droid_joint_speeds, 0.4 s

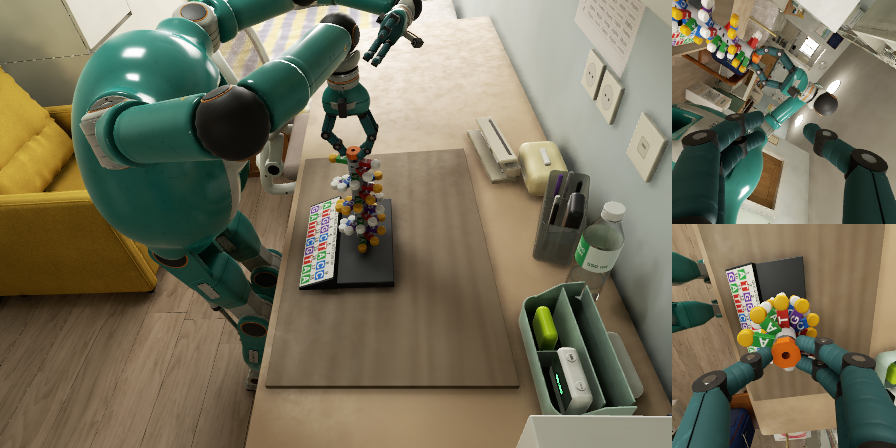R joints 108 58 -81 108 107 -86 78, 418 -117 1046, 0 0 -100, 100 -10 0, 21, tips 0 -19 145, 12 20 147, -12 18 147. L joints 85 64 -79 71 7 86 -70, 478 132 1145, -35 -94 0, 47 -17 87, 40, tips 0 29 145, 12 -28 147, -12 -28 146. Torso joints 478. Base. Camera 498 -884 1588, -13 71 -69, 99 6 -13

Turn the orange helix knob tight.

[0.14, -0.01, -0.20, -0.03, 0.08, 0.12, 2.09, 0.95, 0.000, 0.000, 0.000, 0.000, 0.000, 0.000, 0.000, 0.000, 0.000, -0.01, -0.01, 0.00, -0.02, 0.00, 0.01, 0.00, 0.68, 0.000, 0.000, 0.000, 0.000, 0.000, 0.000, 0.000, 0.000, 0.000, 0.002, 0.000, 0.000, 0.000]
